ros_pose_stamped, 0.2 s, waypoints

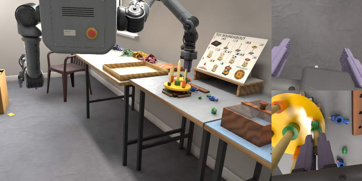R 273 -606 945, -1 1 -100, 40 -91 -1, 11. L 480 452 754, 21 11 -97, 1 -99 -11, 94. Base. Camera -1173 -177 1300, 94 -7 -32, -6 -100 4
right_pose: {position: {x: 0.2730, y: -0.6063, z: 0.9455}, orientation: {x: -0.978, y: -0.206, z: 0.002, w: 0.006}}
right_gripper: {position: 0.0105}
left_pose: {position: {x: 0.4795, y: 0.4524, z: 0.7536}, orientation: {x: -0.993, y: 0.000, z: -0.107, w: 0.056}}
left_gripper: {position: 0.0940}
base: {forward: 0.0000, left: 0.0000, turn_left: 0.000}

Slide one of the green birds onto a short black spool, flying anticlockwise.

right_pose: {position: {x: 0.2726, y: -0.6046, z: 0.9455}, orientation: {x: -0.978, y: -0.206, z: 0.002, w: 0.000}}
right_gripper: {position: 0.0276}
left_pose: {position: {x: 0.4790, y: 0.4538, z: 0.7543}, orientation: {x: -0.993, y: 0.000, z: -0.107, w: 0.056}}
base: {forward: -0.0001, left: 0.0001, turn_left: 0.000}
